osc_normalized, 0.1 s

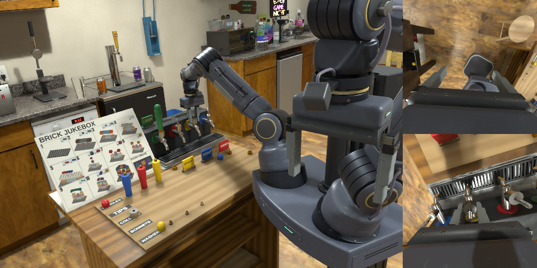R 162 -741 145, 0 0 -100, 98 20 0, 29. L 331 369 429, 0 0 -100, 42 -91 0, 110. Base. Camera 631 677 674, -31 -87 -38, -93 36 -8

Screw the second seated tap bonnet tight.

[0.002, 0.002, 0.000, 0.001, 0.001, 0.275, 0.19, 0.000, 0.000, 0.000, 0.000, 0.000, 0.000, -1.00, 0.000, 0.000, 0.000]
